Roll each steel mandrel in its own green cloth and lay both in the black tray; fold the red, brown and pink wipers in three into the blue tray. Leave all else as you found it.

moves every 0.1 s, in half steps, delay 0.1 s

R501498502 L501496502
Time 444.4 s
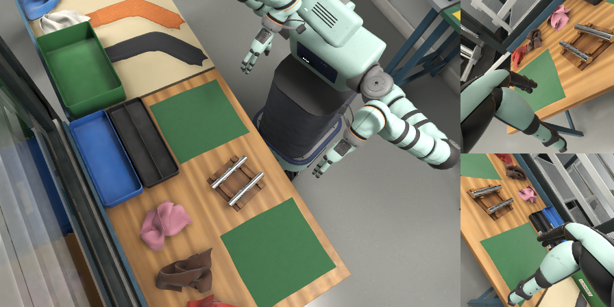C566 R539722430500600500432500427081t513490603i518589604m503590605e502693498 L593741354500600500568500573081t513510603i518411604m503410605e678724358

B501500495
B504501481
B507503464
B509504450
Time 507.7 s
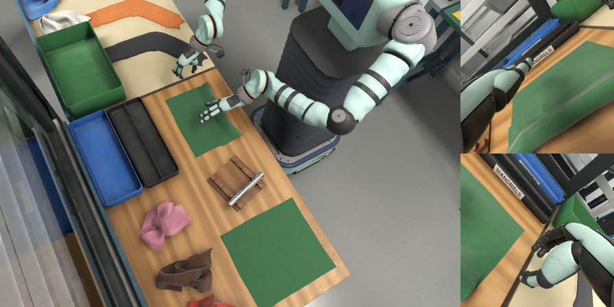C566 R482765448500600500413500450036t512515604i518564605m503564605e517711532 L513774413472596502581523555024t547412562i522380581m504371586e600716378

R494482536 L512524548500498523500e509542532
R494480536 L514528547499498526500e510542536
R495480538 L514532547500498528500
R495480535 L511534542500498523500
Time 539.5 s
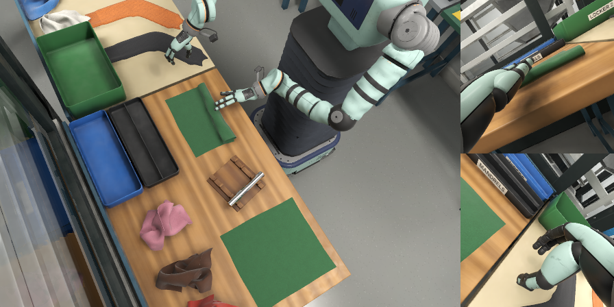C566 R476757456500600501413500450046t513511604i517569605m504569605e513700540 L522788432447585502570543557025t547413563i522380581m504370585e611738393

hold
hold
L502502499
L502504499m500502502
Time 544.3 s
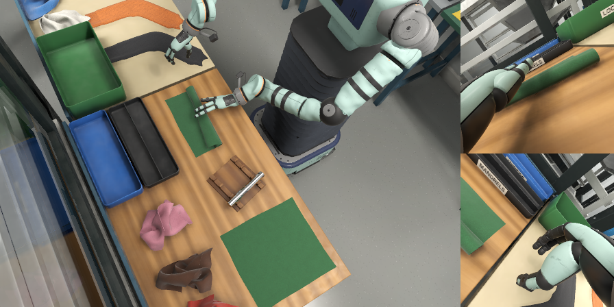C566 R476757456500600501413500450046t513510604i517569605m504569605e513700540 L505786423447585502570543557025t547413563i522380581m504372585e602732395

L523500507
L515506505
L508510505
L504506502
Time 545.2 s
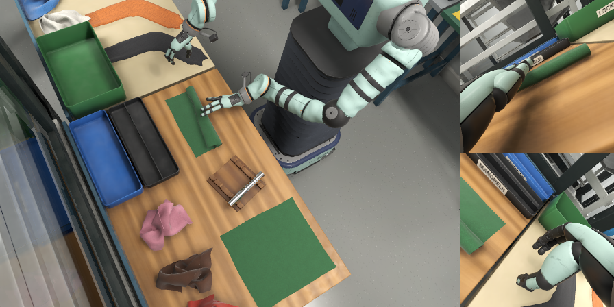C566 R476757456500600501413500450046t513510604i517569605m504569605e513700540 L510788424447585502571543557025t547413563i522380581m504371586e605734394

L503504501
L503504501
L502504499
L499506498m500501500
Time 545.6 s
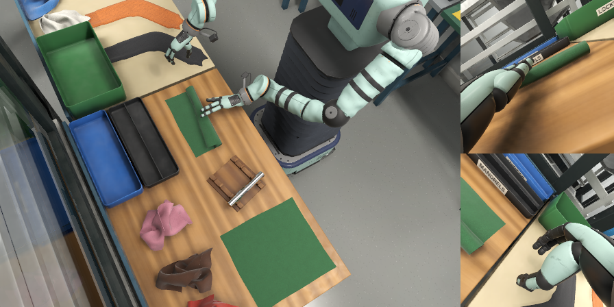C566 R476757456500600501413500450046t513510604i517569605m504569605e513700540 L509789424447585502570543557025t547413563i522380581m504370584e605735394

L493506497
L490506494m499503503
L489504493i500500501m498504504
L486502492m498504505
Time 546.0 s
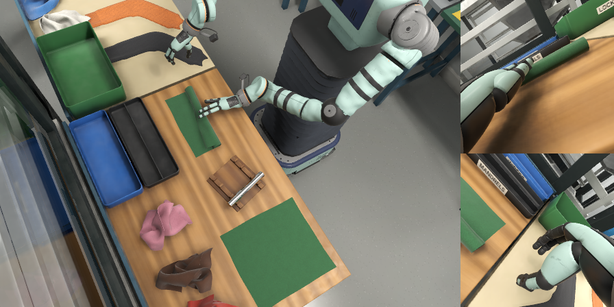C566 R476757456500600501413500450046t513510604i517569605m504569605e513701540 L508790424447585502570543556027t547413563i523379580m505369582e603735396

L485504490m498505506
L485504490i500502502m497505506
L485504490m497506507
L483504491i499502502m497506508
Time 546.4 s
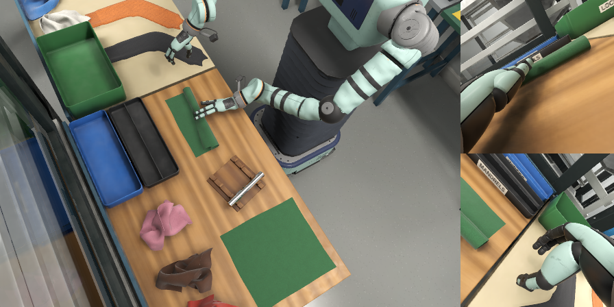C566 R476757456500600501413500450046t513510604i517569605m504569605e513701540 L504790422446584501570544556026t547413563i523379580m505369582e601734397

L483504491i499502502
L485506490m497507509
L485506490
L485506490m497510511
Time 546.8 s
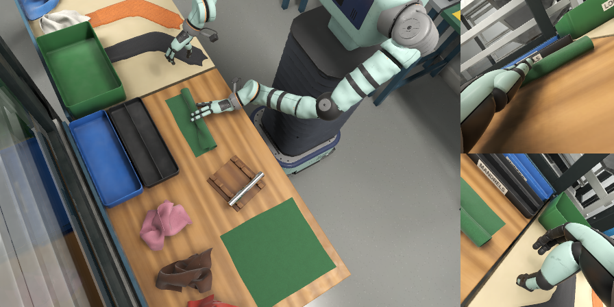C566 R476757456500600501413500450046t513510604i517569605m504569605e513701540 L500790420446584501570544556026t547413563i522381582m504367581e599732399

L483508491i500499499
L483508491m497510510
L485506490m497508508
L485506490
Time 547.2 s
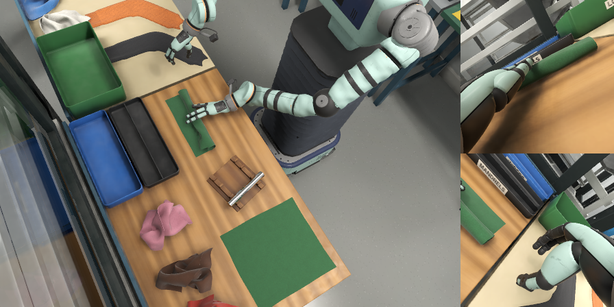C566 R476757456500600501413500450046t513510604i517569605m504569605e513701540 L496791418446584501570544556024t547413563i522380582m504372586e596731401

L485504490
L485504490
L485504490m498505505
L485504490m498504505
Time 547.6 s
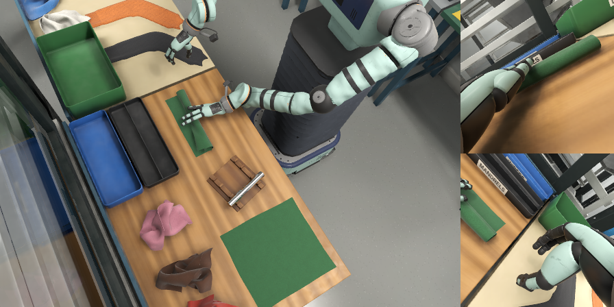C566 R476757456500600501413500450046t513510604i517569605m504569605e513701540 L492791416447585501570544556024t547413563i522380581m503374588e593729403

L485504490m499505505
L485504490m499503504
L486504492m499503503
L489504493m499503503
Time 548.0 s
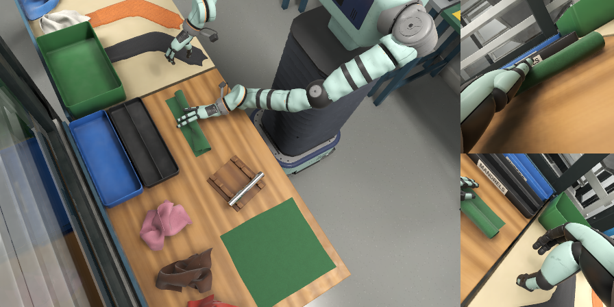C566 R476757457500600501413500450046t513510604i517569605m504569605e513701540 L488791414447585501570544556024t547413563i522380581m503374589e590727407

L491504493
L492502495m500502502
Lm500499499
L501502497
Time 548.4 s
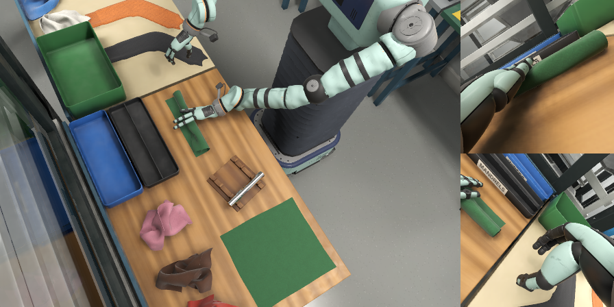C566 R476757457500600501413500450046t513510604i517569605m504569605e513701540 L486791412447585501570543556023t547413562i522380581m503375590e587726410

Lt499500500m500498498
Lm500499498
L504502500m500499499
Lm500499499
L503496498500500500500
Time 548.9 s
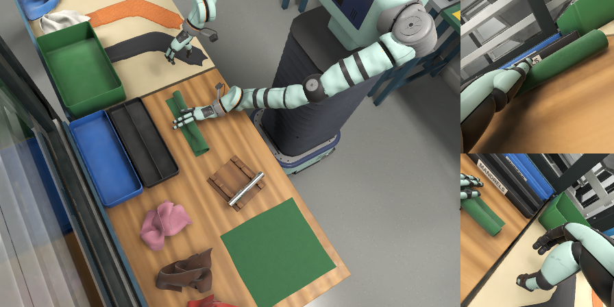C566 R476757457500600501413500450046t513510604i517569605m504569605e513701540 L486791412447585502570543556024t546412562i522380581m503372586e587726411

L504492500t501501501
L505490501
L511484503503500501500
L516480507
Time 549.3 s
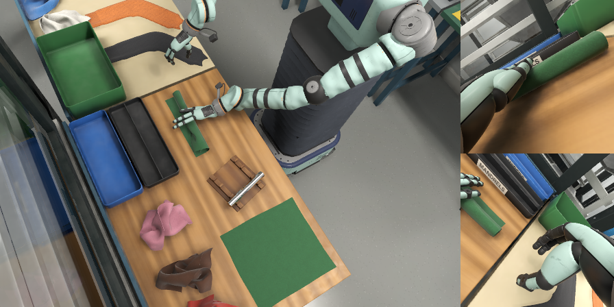C566 R476757456500600501413500450046t513510604i517569605m504569605e513701540 L486790412447585501570543556025t547413562i522380581m503371586e588726409

L525480511
L536482514
L539486514
L537490515
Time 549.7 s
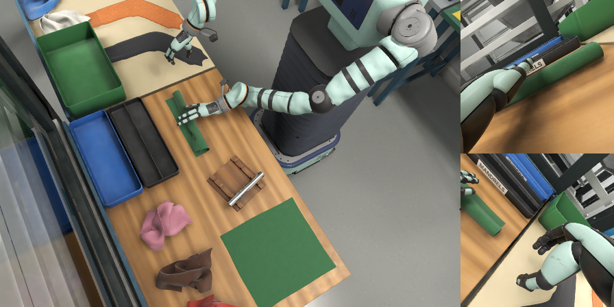C566 R476757456500600501413500450046t513510604i517569605m504569605e513700540 L491787415447585502570543557025t547413563i522380581m503371586e593728401

L533492516
L528494511e514504485
L521494508
L515496505
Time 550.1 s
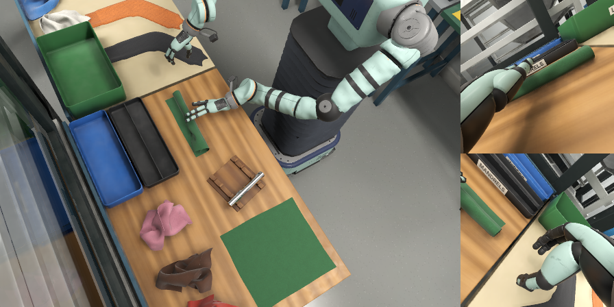C566 R476757456500600501413500450046t513510604i517569605m504569605e513701540 L497785418447585502570543557025t547413563i522380581m503371586e598731396

L509498504
hold
hold
hold
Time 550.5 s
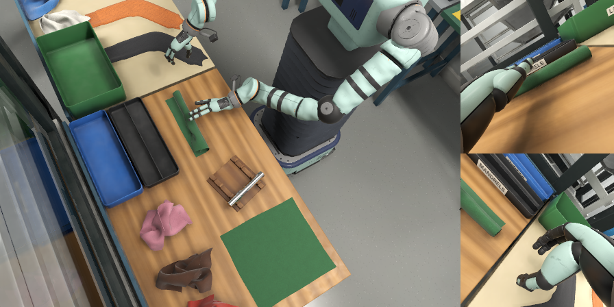C566 R476757456500600501413500450046t513510604i517569605m504569605e513701540 L499785418447585502570543557025t547413563i522380581m503371586e599731396

L503496501
L505496501 B501500500
L508496502 B503500500
L509498504 B505500500
L510500506 B506501500
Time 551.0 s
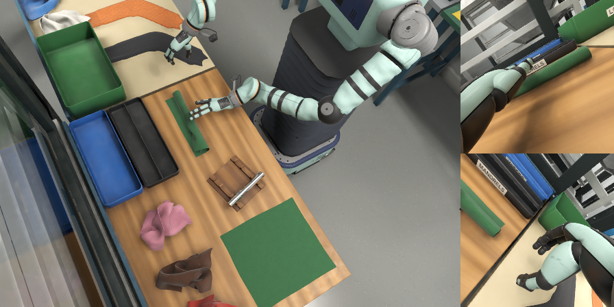C566 R475756456500600501413500450046t513510604i517569605m504569605e513701540 L500785419447585502570543557025t547413563i522380581m503371586e599731395

L514498508 B508501500
L520496509 B509500500
L521498511 B510500500
L520498514 B511501500
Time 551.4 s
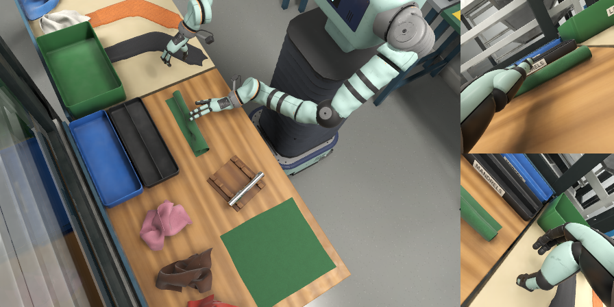C566 R472757454500600501413500450046t513510604i517569605m504569605e510701538 L500785419447585502570543557025t547413563i522380581m503371586e599733393

R503496501 L523498515 B513501500
L524498513 B514501500
L525498515e510504497 B514501500
L526496517 B515501500
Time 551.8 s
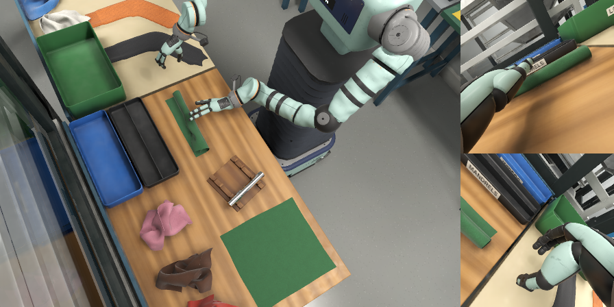C566 R467757451500600501413500450046t513510604i517569605m504569605e505701535 L500785419447585502570543557025t547413563i522380581m503371586e597735390

L527496519 B516501500
L527498519 B516501500
L529498518 B516501500
L529496518 B516501500
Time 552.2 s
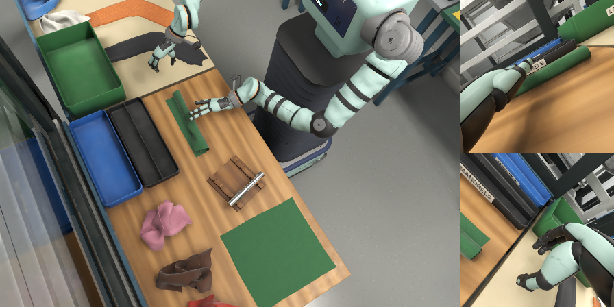C566 R462757447500600501413500450046t513510604i517569605m504569605e500700531 L499785419447585502570543557025t547413563i522380581m503371586e595737386

L529498518 B516501500
L529498518 B516501500
L529498518e512506500 B516501500
L526498517 B516501500
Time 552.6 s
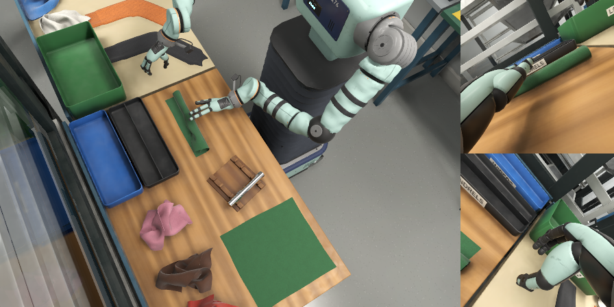C566 R456757443500600501413500450046t513510604i517569605m504569605e494700527 L500785419447585502570543557025t547413563i522380581m503371586e594740382

L526498517 B515501500
L524498516 B514501500
L524496516 B513501500
L523496515 B512501500
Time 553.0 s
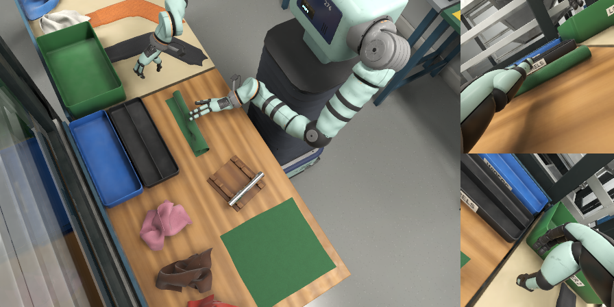C566 R450757439500600501413500450046t513510604i517569605m504569605e488700523 L499785419447585502570542557025t547413563i522380581m503371586e591742379

L521496511 B511501500
L518498510 B510501500
L514498508 B508501500
L514496508 B507500500
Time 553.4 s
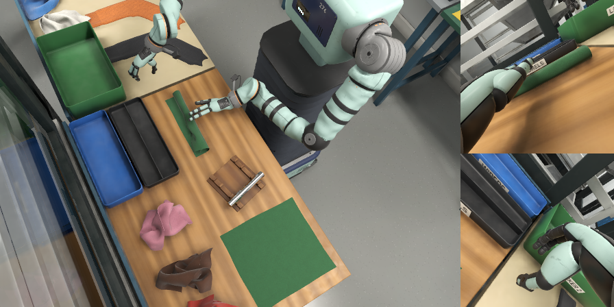C566 R447757437500600501413500450046t513510604i517569605m504569605e484700521 L499785418447585502570543557025t547413563i522380581m503371586e590744378

L513496506 B505500500
L508498505 B504500500
L507498503
hold
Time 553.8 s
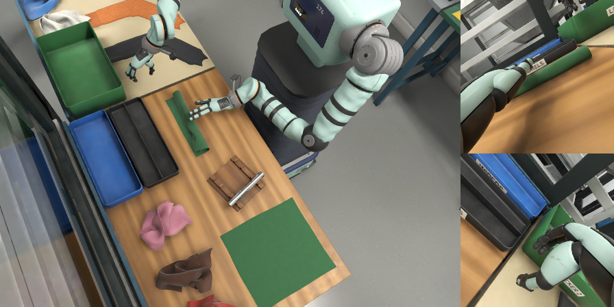C566 R445756436500600501413500450046t513510604i517569605m504569605e482700519 L499785419447585502570543557025t547413563i522380581m503371586e589745377

hold
hold
L502502499
L502510499
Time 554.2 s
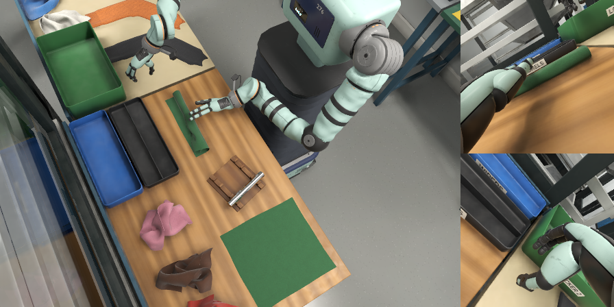C566 R445756436500600501413500450046t513510604i517569605m504569605e482700519 L500785419447585502570543557025t547413563i522380581m503371586e590745377

L503514501
L503514501
L502510499
L502508499
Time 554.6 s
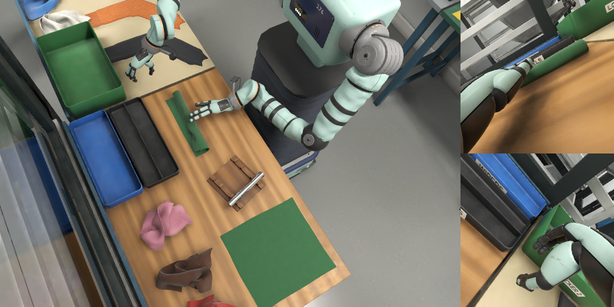C566 R445757436500600501413500450046t513510604i517569605m504569605e482700519 L500789419447585502570543557026t547413563i522380581m504369583e590745378

hold
Lm499504505
hold
L498502497m498506506
L492504495m498506507
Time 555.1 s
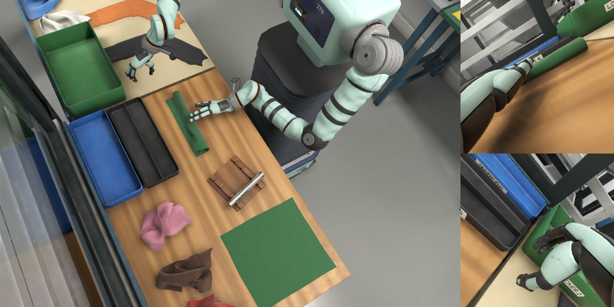C566 R445757436500600501413500450046t513510604i517569605m504569605e482700519 L500789419446584502570543556027t547413563i522379581m505368582e590746378

L490504494m498507508
L487504494m497508509
L485504490
L483506491i500501502m497509510
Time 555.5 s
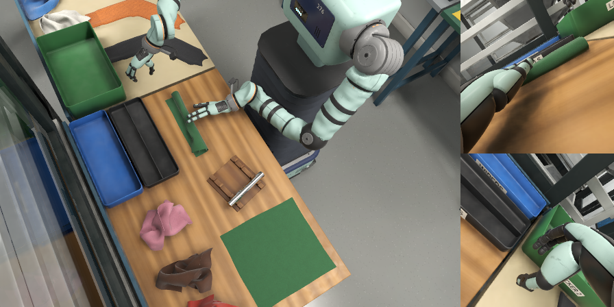C566 R445756436500600501413500450046t513510604i517569605m504569605e482701519 L497790417446584501570544556027t547413563i522379580m505368582e588745378

L484506493m497509510
L486504492i500502502m497510511
L485506490m497510512
L483506491i500502502m497510511
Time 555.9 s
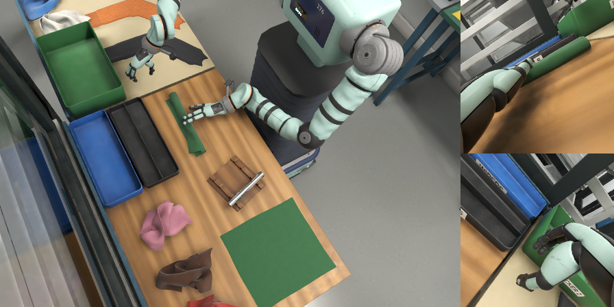C566 R445757436500600501413500450046t513510604i517569605m504569605e482701519 L493790416446584501570544556027t547413563i522379581m504369583e586744378

L484506493m497511512
L485506490m497512512
L485506490m497512512
L483508491
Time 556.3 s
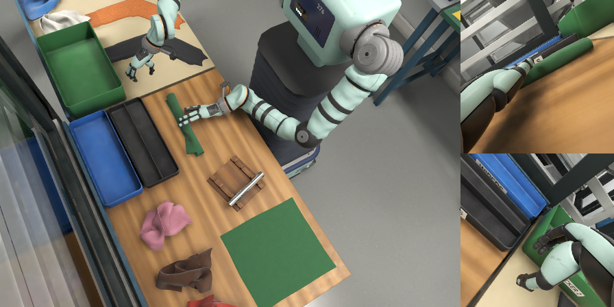C566 R445756436500600501413500450046t513510604i517569605m504569605e482701519 L490790414446584501570545556025t547413563i522380582m504370585e583743379

L484506493i500499499
L486506492
L485506490
L483506491m498508508
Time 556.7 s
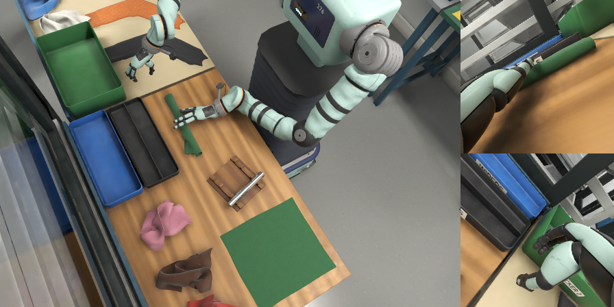C566 R445756436500600501413500450046t513510604i517569605m504569605e482701519 L486790412446584501570544556024t547413563i522380582m503373587e581742379

L483506491m498507507
L485504490m499506506
L485504490
L485504490m499504504
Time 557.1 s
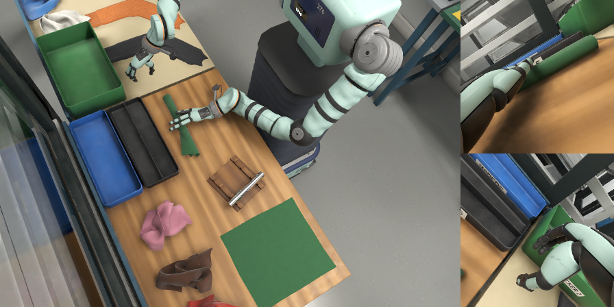C566 R445756436500600501413500450046t513510604i517569605m504569605e482701519 L482790410446584501570544556024t547413563i522379581m503374589e578740379

L486504492
L489504493m499502502
L492504495m499501502
Lm499501501
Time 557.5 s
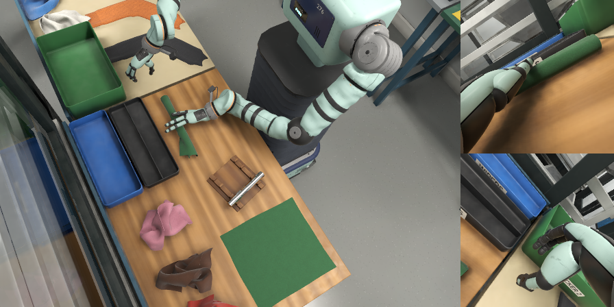C566 R445757436500600501413500450046t513510604i517569605m504569605e482700519 L479790408447584501570544556023t547413563i522379581m503375589e576739379

Lm499501502
Lm500503503
Lm500503503
hold
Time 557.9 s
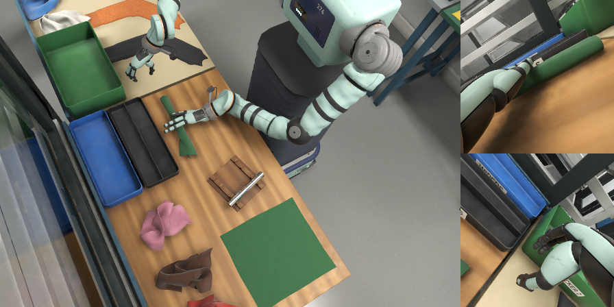C566 R445756436500600501413500450046t513510604i517569605m504569605e482700519 L478790408446584501570544556025t547413563i522379581m504372587e576739379

L501504502
L503496501m499504504
R503496498 L505484501m499501499
R507496496 L507470500m499501499
R510496494 L510456497502500499500m500497496
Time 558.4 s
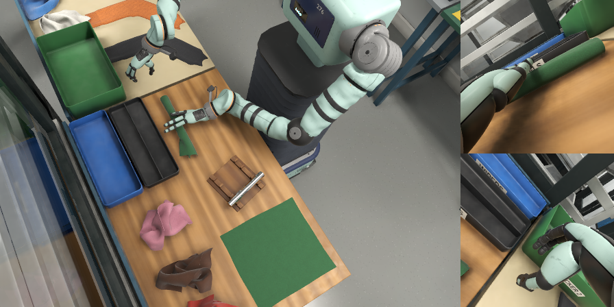C566 R445757436500600501413500450046t513510604i517569605m504569605e482701519 L478788408447585502570543557023t547413563i522379581m503376592e576739379

R514496492 L517452490501502497500e508488470
R516496488t500498500i500501500m500501500 L524454481500502496500e513486462
R517498485 L529458471500500493500m501496496e519488458
R519500484500502500500t500498500m500502500 L536464462499500491500e525486455
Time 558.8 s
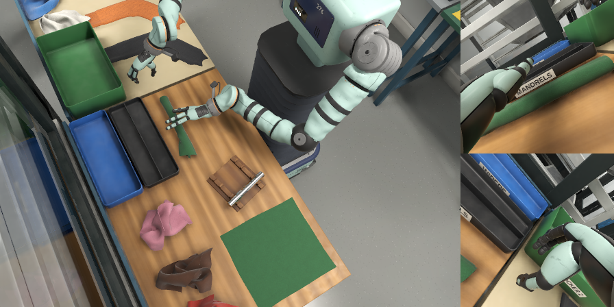C566 R447756434500600501413500450047t513510604i517569605m504569605e482701518 L482779406449586503572541556023t547413563i522379581m503376591e579737372

R520498483 L542466454497502488500m500499499
R520498483t500498500i500501500 L547468449497502488500m500499499
R521500481498502501500t500499500 L548470448496500489500m500499499
R524500479t500499500i500501500m500501500 L549470445495500487500e533472450
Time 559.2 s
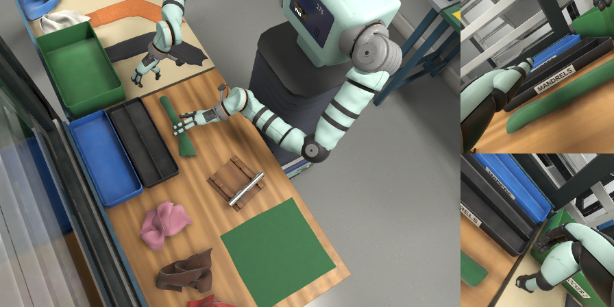C566 R451757430500600501413500451050t513508604i517570605m504571605e482702515 L490772396456590502576536555024t547413563i522379581m504373589e586734362

R526500477i500501500 L548470448496502486500e530466449
R528502472 L546470452496502486500m500499499e530466457
R532504467500502500500 L545470455494502485500e529464462
R539506460 L547470454493502483500m500499499e527462463
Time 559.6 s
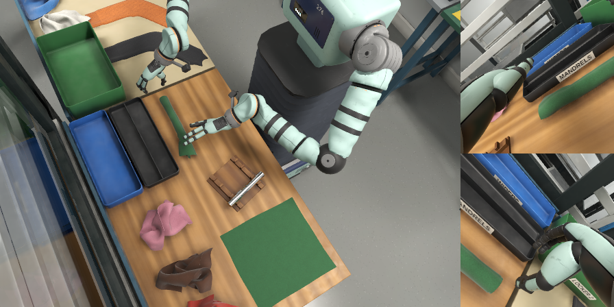C566 R456758425500600500412500452051t513507604i517571605m504571605e483704510 L501766385465594499579530553025t547413563i522379581m504372587e594728351

R544508453500502500500 L547470454493500483500m500499499e527460463
R547512449 L547470454492500482500
R547514446 L544470457493502483500
R546518447500502500500 L539474463493502488500m500500499
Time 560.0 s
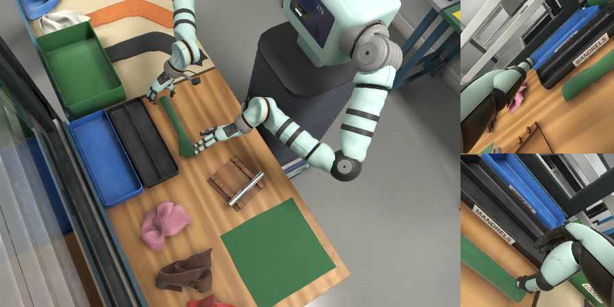C566 R465760414500600500412500453051t513507604i517571605m504572605e485708500 L511760374476597494583523551025t547413563i522379581m504371586e600719343

R543522451 L531478470496500493500
R539528456 L523482477498500497500
R528534469 L515488486m500501500
R518536480e515512475 L508492493
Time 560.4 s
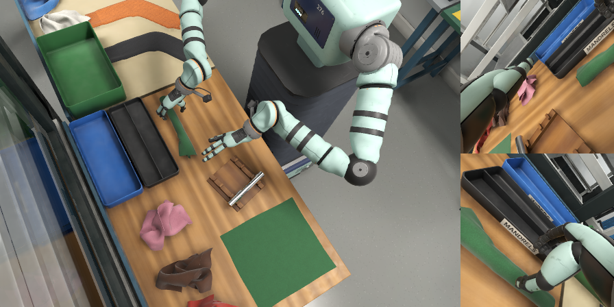C566 R474766403500600501411500454051t513507604i517571605m504572605e489712488 L518756367482598491585520549024t547413563i522379581m504373588e607712338

R509530492 Lm500501500
R503522498 L501496502m500496495
R501512502
hold
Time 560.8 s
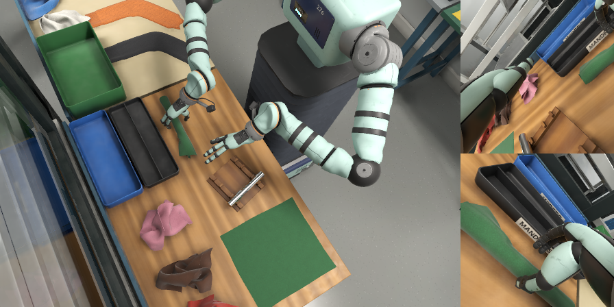C566 R476773400500600501411500454051t513507604i517571605m504572605e492715485 L519755366482598491585520549023t547413563i522379581m504376592e608711338

hold
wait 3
R499496503 L500498504
hold
R500496504 L500496504
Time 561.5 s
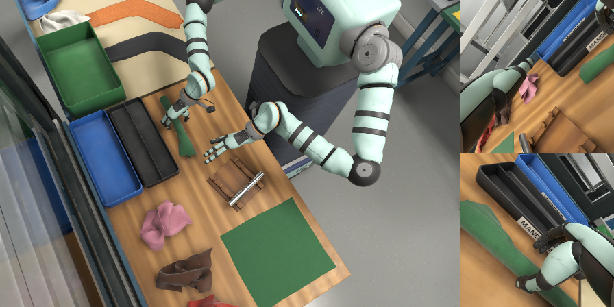C566 R476774400500600500411500454051t513507604i517571605m504572605e492715485 L519755366482598491585520549024t547413563i522379581m504374589e608712338

hold
hold
R501500502m500499500
R501502502t500502500i500498500m500498500
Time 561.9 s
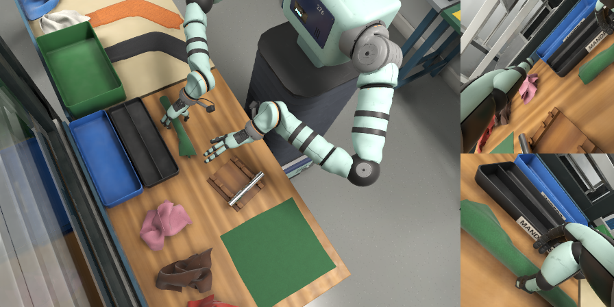C566 R476774400500600500411500454051t513507604i517571605m504572605e492715485 L519755366482598491585520549024t547413563i522379581m504374589e608712338

R501504502t500506500i500497500
R501506502t500502500i500499500m500498500
R502508503t500502500i500499500
R504510502t500508499i500494499m500496499
